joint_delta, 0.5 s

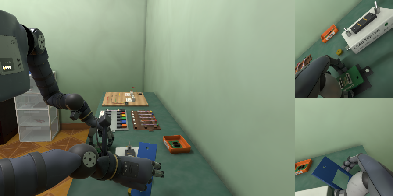R joints 26 51 -53 105 23 -24 98, 552 -142 101, 21 77 -60, 96 -26 0, 51, tips 15 13 124, 24 78 126, 6 78 125, -10 42 56, -22 41 51. L joints -1 34 -43 128 -8 -82 58, 372 149 22, 0 0 -100, -100 -9 0, 48, tips 15 -14 125, 24 -77 126, 7 -76 125, -10 -40 66, -21 -39 59. Torso joints 755. Base. Camera 519 -660 446, 6 97 -24, 100 -5 4

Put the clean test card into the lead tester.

R500500500501500500500485t502523496i499489499m500489497r500499501l501500501 L500500500500500500500482t501489499i499508499m500506499r500500498l500499498 B500500500
